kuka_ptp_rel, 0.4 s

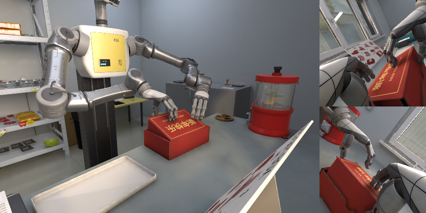R joints 41 32 -68 119 -1 -80 73, 582 -15 913, 26 6 -96, 94 23 27, 61, tips 12 13 134, 25 90 135, 7 90 135, -11 84 132. L joints 47 53 -62 103 80 -21 -3, 655 94 908, 8 -44 -90, -56 72 -40, 67, tips 12 -10 134, 25 -93 136, 6 -94 135, -12 -94 131. Torso joints 765. Base. Camera 1089 -572 1165, -68 69 -25, 71 70 0

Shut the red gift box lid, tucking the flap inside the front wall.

R: PTP_REL {A1 -0.07, A2 -0.08, A3 -0.05, A4 -0.15, A5 -0.08, A6 0.10, A7 0.01}
R: GRIP(45.3)
R: SET_thumb({thumb_x 0.8, thumb_y 2.5, thumb_z 0.1})
R: SET_index({index_x -0.8, index_y -1.2, index_z 0.0})
L: PTP_REL {A1 0.03, A2 -0.06, A3 -0.05, A4 -0.15, A5 0.22, A6 0.02, A7 -0.22}
L: GRIP(78.1)
L: SET_thumb({thumb_x 0.2, thumb_y -1.4, thumb_z -0.5})
